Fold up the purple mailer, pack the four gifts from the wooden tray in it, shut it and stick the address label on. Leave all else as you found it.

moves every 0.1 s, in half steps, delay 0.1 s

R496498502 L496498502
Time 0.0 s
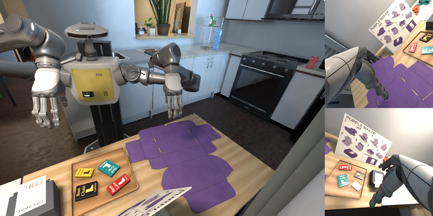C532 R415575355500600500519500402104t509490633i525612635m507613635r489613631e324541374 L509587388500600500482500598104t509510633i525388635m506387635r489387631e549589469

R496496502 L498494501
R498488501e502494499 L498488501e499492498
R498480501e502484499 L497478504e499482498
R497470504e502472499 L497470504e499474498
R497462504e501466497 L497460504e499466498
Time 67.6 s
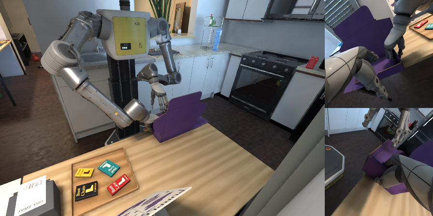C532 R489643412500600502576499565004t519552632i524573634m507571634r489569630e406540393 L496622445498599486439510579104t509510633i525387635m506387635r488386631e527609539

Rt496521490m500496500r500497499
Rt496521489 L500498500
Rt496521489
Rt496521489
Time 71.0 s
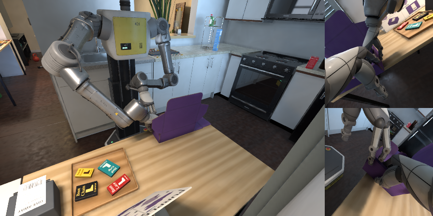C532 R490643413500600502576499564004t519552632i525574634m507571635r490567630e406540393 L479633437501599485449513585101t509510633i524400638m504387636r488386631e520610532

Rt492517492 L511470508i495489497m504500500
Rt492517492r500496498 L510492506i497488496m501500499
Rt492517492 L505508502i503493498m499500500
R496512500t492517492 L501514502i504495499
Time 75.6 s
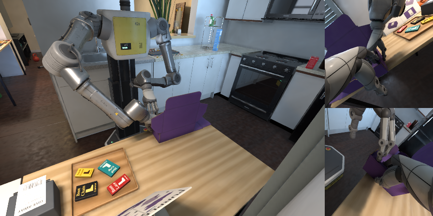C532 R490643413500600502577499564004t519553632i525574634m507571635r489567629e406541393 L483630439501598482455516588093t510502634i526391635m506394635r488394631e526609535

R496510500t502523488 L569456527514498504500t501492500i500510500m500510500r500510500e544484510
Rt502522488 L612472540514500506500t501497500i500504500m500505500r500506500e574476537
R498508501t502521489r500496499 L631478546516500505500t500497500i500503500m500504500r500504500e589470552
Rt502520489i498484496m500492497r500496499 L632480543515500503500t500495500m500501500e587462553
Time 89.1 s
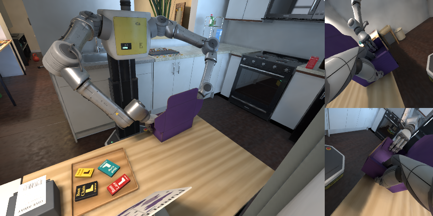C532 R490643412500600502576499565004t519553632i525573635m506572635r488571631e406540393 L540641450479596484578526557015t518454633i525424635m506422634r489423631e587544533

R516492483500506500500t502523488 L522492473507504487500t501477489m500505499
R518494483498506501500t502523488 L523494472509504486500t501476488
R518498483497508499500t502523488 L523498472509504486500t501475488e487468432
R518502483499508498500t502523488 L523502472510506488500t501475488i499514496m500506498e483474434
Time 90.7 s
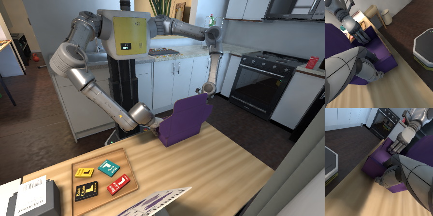C532 R497643405499600502581500558004t519553632i524573635m506572635r488571631e411542394 L549642438508600504584491553015t518456634i525426634m507424633r489425631e579526503

Rt502522488 Lt503471486
Rt502522488 Lt503471486r500503500
Rt502522488 Lt503471486
Rt502522488 Lt503471486
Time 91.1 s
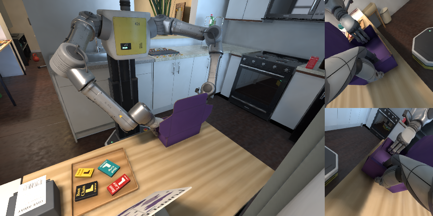C532 R497643405499600502581499558004t519553632i524573635m506572635r488571631e411542394 L549642437509599506584489553015t517456634i525426633m507425633r489425631e578525501

Rt501522488 Lt503471486
Rt501522488 L505520504497498504500t503471486
Rt501522488 L506516508489500517500t503471486
Rt501522489r501495499 L509510509483500527500t503471486
Rt501522489 L509506509480500531500t503471486r500504499
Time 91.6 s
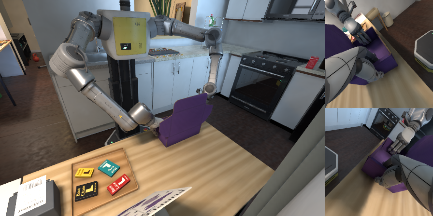C532 R497643405499600502581499558004t519553632i524573635m506572635r488571631e411542394 L549642438501600500585499553014t518455633i525426634m507424634r489425631e580528506

Rt501522489 Lt503474487i498514497m499505499
Rt501523488i499488497 L496506500501500497500t502476488r500505499
Rt501523488r500496499 L489510497510500481500t502479489m500505498
Rt501523488 L489514497515498476500t502479489r500505499
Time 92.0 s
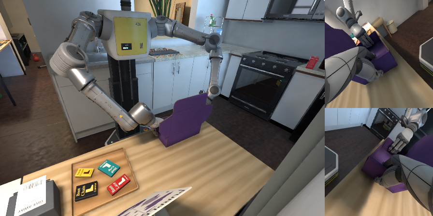C532 R497643405499600502581500558004t519552632i524573635m506572635r489570631e411542394 L550642438493600496585508553009t519451632i525426634m506425634r489425631e583536513

Rt501523488 L489518497516498475500t502478490m500504499
Rt501523488 L492522498516500475500t502476488
Rt501523488 L493522499512500480500t502476488
Rt501523488 L496522502508500489500t502475488m500502500
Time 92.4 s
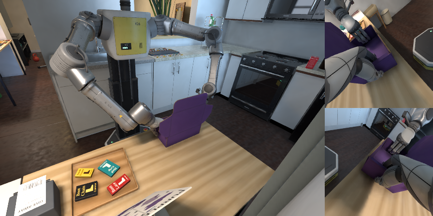C532 R497643405499600502581500558004t519552632i524573635m506572635r489571632e411542394 L550642438509599505584490553009t518452632i525428634m506427633r489427631e579527503

Rt501523488 Lt503475488
Rt501523488 L499522503t503475488
Rt501523488 Lt503475488
Rt501523488 L497518504497500506500t503475488
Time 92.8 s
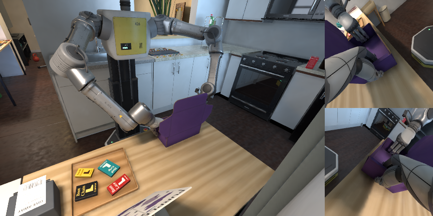C532 R497643405499600502581500558004t519552632i524573635m506572635r489571632e411542394 L550643438511599507584487553009t518452632i524428634m507427633r489427631e578525500

Rt501523488 L500514504490500519500t502475488
Rt501523488 L503510505484500529500t503475488
Rt501523488 L504504507478498532500t502476488
Rt501523488 Lt502478489r500501500
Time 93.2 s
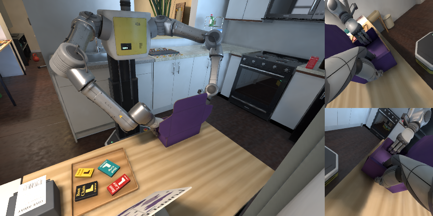C532 R497643405499600502581500558004t519552632i524573635m506572635r489570631e411542394 L551643438497600499585503553005t519449631i524429634m507427633r489428631e581531508

Rt501523488 L491506500501500497500t502480490
Rt501523488 L486508496511500483500t501480490i499513496m500504499r500505499
Rt501523488 L486512496515500476500t501480490
Rt501523488 L487516498515500476500t501480490
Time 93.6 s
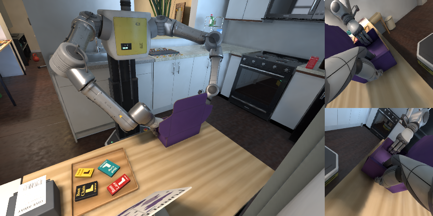C532 R497643405499600502581500558004t519552632i524573635m506572635r489570631e411542394 L551643438499600499584501554004t519449631i525429634m507427633r489427631e582533511

Rt501523488 L487520498516500475500t502478489i499511497m500502499
Rt501523488 L490520498513500482500t502478489
Rt501523488 Lt502477489
Rt501523488 Lt502477488r500502500
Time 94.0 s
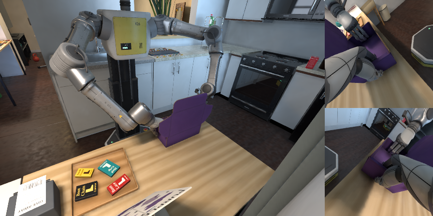C532 R497643405499600502581500558004t519552632i524573635m506572635r489570631e411542394 L550643438513599507584485553005t519450632i525430633m507429633r489429631e578525500

Rt501523488 Lt502477488
Rt501523488 Lt502477489i499509498r500501500
R501506502t501523488 L495514503t501489496i499504499r500501500
R501514502t501523488 L495506503t500501500i500501500m500499500r500500499
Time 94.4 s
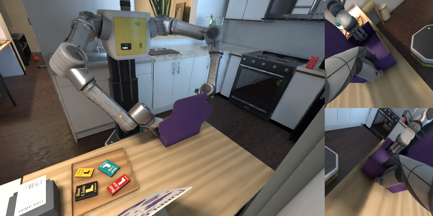C532 R497643405499600502581500558004t519552632i524573635m506572635r489570631e411542394 L550643438513599508584485553005t519450632i525430634m507429633r489429631e577525499

R501518502t501523488 L495504503i500499500r500499500
Rt502523487i499487496 L496502502
R498516501498502501500t502523488 L496478502t500499499i500498500m500499500r500498500
Rt502523488 L498438501t500500499i500498500m500498500r500498500
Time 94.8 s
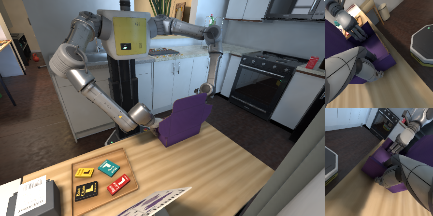C532 R497643405500600502581499558003t519552632i525572634m506571635r489570631e411543394 L550643438513599508584484553009t518454633i524429634m507428633r489428631e577524499

Rt502523488 L499408498t499505500i500494501m500494501r500495500
Rt502523488 L500400500t497517501i500489502m500489502r500491501
Rt502523488 L508420507504490512500t496526501i500486501m500486502r500489501
R501516502t502523488 L526450520506476528500t496523501i500486501m500486502r500488500
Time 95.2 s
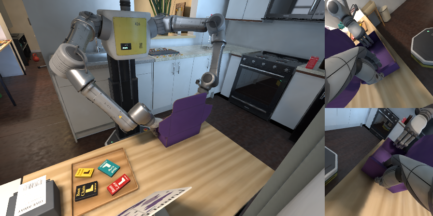C532 R497643405500600502581499558003t519552632i525572634m506571634r489570631e410543394 L550626438513599508583485553029t516464633i525420635m507419634r489421631e578510501

R501516502t502523488 L540474528508464541500t497516500i500488500m500488501r500489500
Rt502523488 L546482532510460544500i500493500m500493500r500494500
Rt502523488 L546482530510460544500i500498500m500498500r500499500
Rt502523488 L542482532508460545500t500502500i500501500m500501500
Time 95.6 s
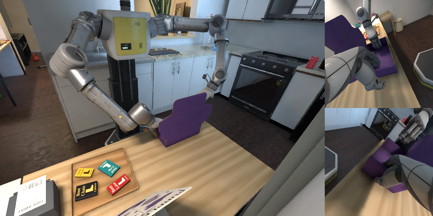C532 R497643405500600502581499558004t519552632i525572634m506571634r489570631e410543394 L556619443484598514570502571063t513485634i525407635m507405635r489409631e584511513

Rt502523488 L544486527507458544500i500502500m500502500r500502500
Rt502523488 L550490517507458544500i500503500m500503500
Rt502523488 L553496506510460544500i500503500m500503500
Rt502523488 L556502499510460544500i500503500m500503500
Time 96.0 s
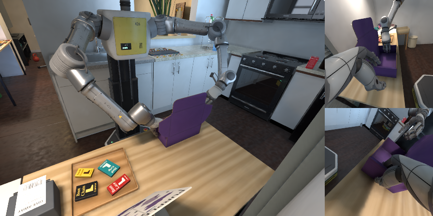C532 R497643405500600502581499558004t519552632i525572634m506571634r489570631e411543394 L564616447452587510545515588061t513486634i525409635m507408635r489411631e589518525

Rt502523488 L556504495508458545500i500503500m500503500
Rt502523488 L554504496507458544500m500503500
Rt502523488 L550504492507458544500
Rt502523488 L544506481509458543500e491552496
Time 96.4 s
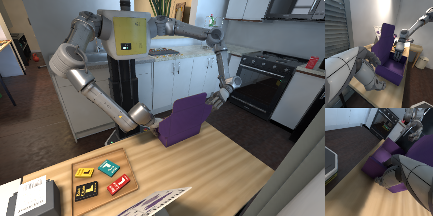C532 R497643405500600502581499558004t519552632i525572634m506571634r489570631e411543394 L574615446427568497513518598058t513486634i524412635m507411635r489411631e589529529

Rt502523488 L536506470509458543500
Rt502523488 L530506463507458544500
Rt502523488 L526508464507458544500
Rt502523488 L526510464507458544500
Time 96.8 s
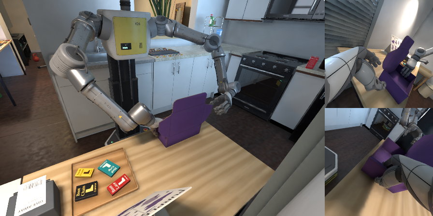C532 R497643405500600502581499558003t519552632i525572634m506571634r489570631e411543394 L581615439413544478480511597058t513486634i524412635m507412635r489411631e587538528

Rt502523488 L522506448504458541500
Rt502523488 L513502423496456536500
Rt502523488 L493504406494464523500e476542463
Rt502523488 L471508402497480511500
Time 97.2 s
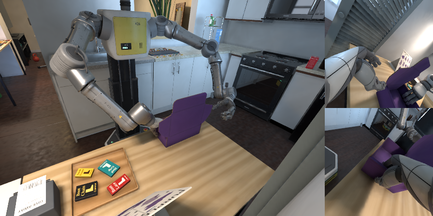C532 R497643405500600502581499558004t519552632i525572634m506571634r489570631e411543394 L585614425414520453452501588058t513486634i524412635m507412635r489411631e584547527

Rt502523488 L455506433
Rt502523488 L450504479
Rt502523488 L456502524
Rt502523488 L461500546
